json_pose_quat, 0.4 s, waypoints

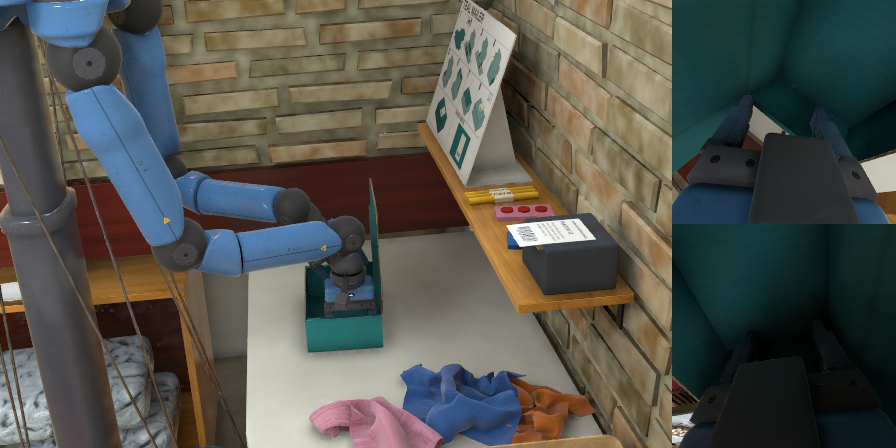R 471 -68 20, 0 0 -100, 100 0 0, 70. L 470 122 74, 46 32 -83, -85 -13 -52, 78. Base. Camera 445 -1567 946, 0 91 -41, 100 -3 -6
{"right": {"position": [0.471, -0.068, 0.020], "rotation": [0.001, 0.707, 0.707, 0.003], "gripper": 0.070}, "left": {"position": [0.470, 0.122, 0.074], "rotation": [0.280, -0.746, 0.598, -0.083], "gripper": 0.078}, "base": [0.000, 0.000, 0.000]}

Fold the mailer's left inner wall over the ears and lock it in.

{"right": {"position": [0.504, -0.069, 0.021], "rotation": [0.000, 0.704, 0.710, 0.002]}, "left": {"position": [0.501, 0.120, 0.073], "rotation": [0.283, -0.744, 0.600, -0.079]}}
